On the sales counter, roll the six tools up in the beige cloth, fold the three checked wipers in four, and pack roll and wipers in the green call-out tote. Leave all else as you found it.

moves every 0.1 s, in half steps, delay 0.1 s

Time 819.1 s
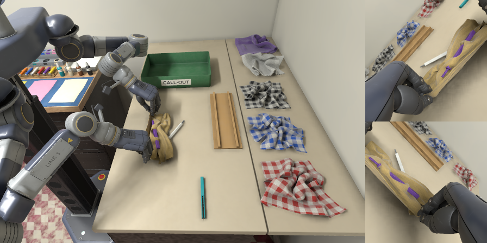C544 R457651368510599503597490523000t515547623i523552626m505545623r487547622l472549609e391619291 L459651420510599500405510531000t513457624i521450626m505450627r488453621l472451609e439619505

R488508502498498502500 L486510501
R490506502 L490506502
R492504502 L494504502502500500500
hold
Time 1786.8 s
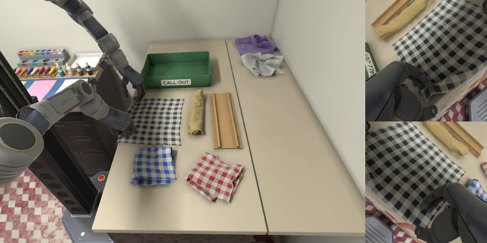C544 R431653396477597509596522515035t515522624i524571626m506572625r490540565l479540559e417574312 L434653450476597493405478524036t515479624i524430626m506427625r490460565l479461559e376583523

L496500500r500500501l500500501e506494506
R496498500500500498500 L496498500498500498500m500501500
R496498500 L496498500
L496498500
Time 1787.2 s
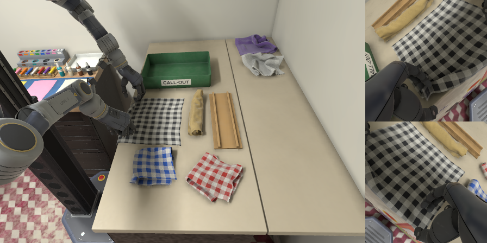C544 R431653396478597509597521515037t515521624i524573626m506573625r490540566l479539559e416574311 L433653450477597493405479524037t515479624i524428625m506427626r490460566l479461560e377581524

R496500500 L496498500
hold
hold
hold
R498496500502500498500 L496500500
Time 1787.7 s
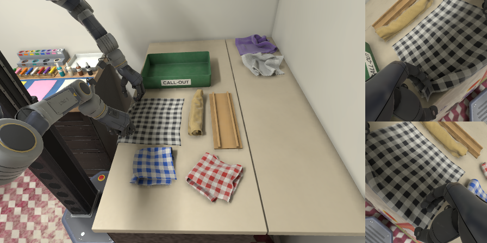C544 R430653396478597509597521515037t515521624i524573626m506573625r490540566l479539559e416574311 L433653450477597493405479524036t515479624i524428625m506428626r490460566l479461560e376581525

L494500500
R498494500500502498500 L492500500500502500500
R498490500 L490498502502504502500
R498488500500500498500 L488498502502504502500
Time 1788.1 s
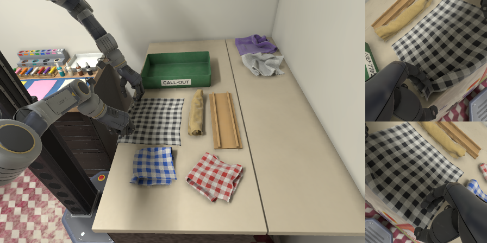C544 R430652396479597510597519515037t515521624i524573626m506573625r490540566l479539559e415575311 L432653450477597493406479525036t515479624i524428625m506428626r490460566l479461560e376581525

R498490498500500496500 L488500502500504502500
R498490498 L488500502500504502500
R498488500500500498500 L486500501
R502490500500500496500 L486500501502504502500
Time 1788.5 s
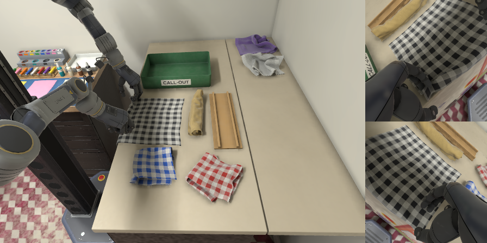C544 R430649396481598510597518514037t515521624i524573626m506573625r490540566l479539559e415574311 L429653451475597494407477528036t515479624i524428625m506428626r490460566l479461560e377579526

R504492498 L488498502
R504496498500502498500 L490496502500504500500
R506496500 L488496502500506500500
R508496500500502498500 L488496502
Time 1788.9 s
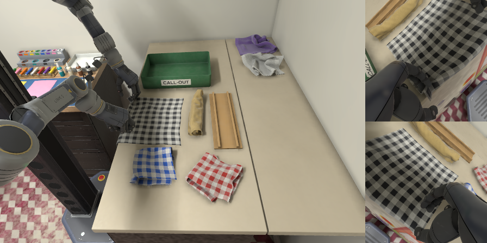C544 R432648396483598510598516514037t515521624i524573626m506573625r490540566l479539559e415574310 L427652451474596496408477531036t515479624i524428625m506428626r490460566l479461560e376578527

R510498498 L488496502500504500500
R508498498500500498500 L488496500500506500500
R508496498500500498500 L488494500
R508496500500502498500 L490494502500504500500
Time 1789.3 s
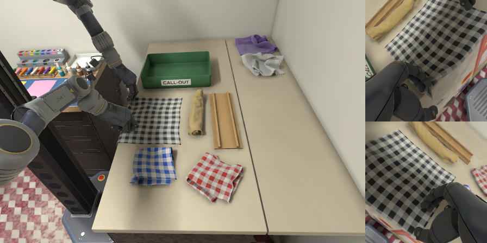C544 R434647396484598510598515513037t515521624i524573626m506573625r490540566l479539559e415574310 L425652451474596497409476534036t515479624i524428625m506428626r490460566l479461560e376576528

R506498500500502498500 L490496502500504500500
R504498500 L490496500500504500500
R502498498502500498500
hold
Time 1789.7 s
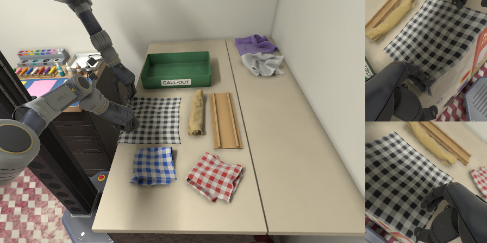C544 R436647396485598511598514512037t515521624i524573626m506573625r490540566l479539559e415574311 L423651452474596498410476537036t515479624i524428625m506428626r490460566l479461560e376574529

hold
R498500500
hold
Rt500499500i500501500m500501500
R502500500
R506500500498500498500
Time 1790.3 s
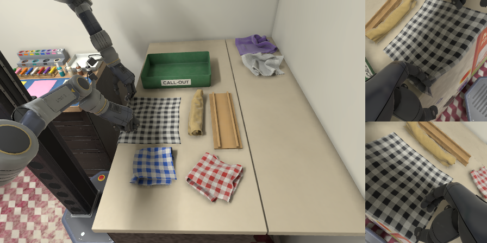C544 R436647396485598511598513512037t515521624i524573626m507573625r490540566l479539559e415574310 L423651452474596498410476537036t515479624i524428625m506428626r490460566l479461560e376574530

R514502501498502496500
R520502501500502494500e506500506
R522504501500502492500e508500506
R524504501500502492500
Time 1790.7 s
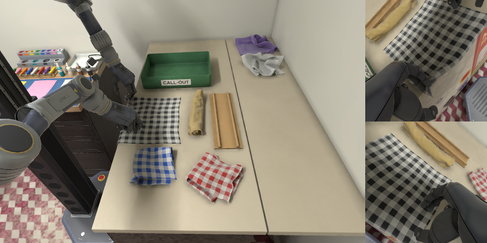C544 R439647396488599511599511511039t515520624i524573626m507574625r490540566l479539559e416574311 L423651452474596498410476537036t515479624i524428625m506428626r490460566l479461560e376574530

R526504503500500492500
R526504503498502492500
R524504501498502492500
R524504501500502492500
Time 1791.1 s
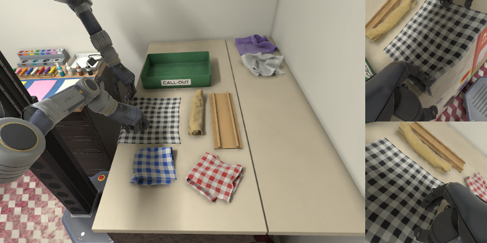C544 R446649397494599510599505510039t515520624i524573626m507574625r490540566l479539559e417575313 L423651452474596498410476537036t515479624i524428625m506428626r490460566l479461560e376574530

R522506503500502494500
R518510503500500496500
R514512501500500496500
R510514500
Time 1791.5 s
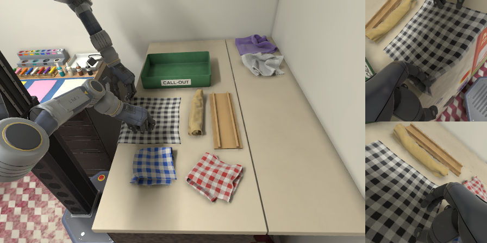C544 R452651397499599510600500509039t515520624i524573626m507574625r490540566l479539559e417577315 L423651452474596498410476537036t515479624i524428625m506428626r490460566l479461560e376574530

R508514500
R508514500
R504512500e504500506
R500510498e504500504
